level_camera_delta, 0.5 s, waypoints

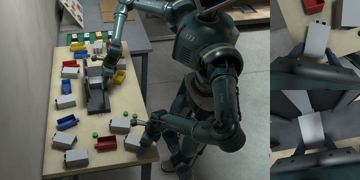R -176 946 1115, -34 94 -6, -18 0 98, 55. L 33 971 722, -31 94 11, 34 0 94, 78. Base. Camera 1875, 0 67 74, 100 0 0

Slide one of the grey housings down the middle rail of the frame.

R500502500499500499513 L500506500500499500470 B500500500
